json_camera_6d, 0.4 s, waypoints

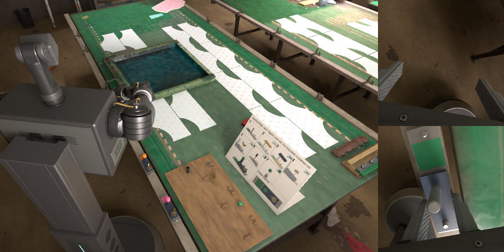R -372 27 1635, 0 72 70, 88 -33 34, 34. L -805 -13 1543, 25 28 93, 97 -5 -25, 110. Base. Camera 1960, -1 -71 -70
{"right": {"position": [-0.372, 0.027, 1.635], "rotation": [-0.477, -0.613, 0.630, 0.879, -0.333, 0.341], "gripper": 0.034}, "left": {"position": [-0.805, -0.013, 1.543], "rotation": [0.019, -0.960, 0.280, 0.968, -0.053, -0.247], "gripper": 0.110}, "base": [0.000, 0.000, 0.000]}

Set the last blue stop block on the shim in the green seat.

{"right": {"position": [-0.372, 0.027, 1.635], "rotation": [-0.477, -0.614, 0.629, 0.879, -0.333, 0.341], "gripper": 0.045}, "left": {"position": [-0.805, -0.013, 1.542], "rotation": [0.019, -0.960, 0.280, 0.968, -0.053, -0.247], "gripper": 0.110}, "base": [0.000, 0.000, 0.000]}
